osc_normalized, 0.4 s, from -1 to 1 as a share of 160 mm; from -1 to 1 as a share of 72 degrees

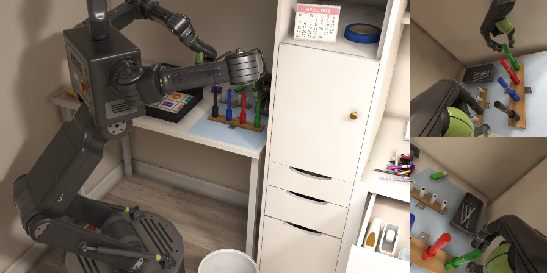R 559 -133 141, 0 0 -100, 87 48 0, 22, tips 15 28 124, 24 65 126, 7 65 125, -10 40 66, -22 39 60. L 438 51 193, 0 -1 -100, -94 34 0, 8, tips 15 -30 125, 15 -64 126, 6 -43 74, -10 -40 66, -22 -40 59. Base. Camera -402 -1419 1006, 41 73 -55, 87 -49 0

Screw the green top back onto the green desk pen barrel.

[-0.004, 0.005, -0.001, 0.000, 0.000, -0.004, 0.74, 0.000, 0.031, 0.000, 0.000, -0.031, 0.000, 0.000, -0.031, 0.000, 0.000, 0.000, 0.000, 0.000, 0.000, 0.000, 0.000, 0.000, 0.000, 0.000, 0.000, 0.000, 0.83, 0.000, 0.000, 0.000, 0.000, 0.000, 0.000, 0.000, 0.000, 0.000, 0.000, 0.000, 0.000, 0.000, 0.000, 0.000, 0.000, 0.000, 0.000]
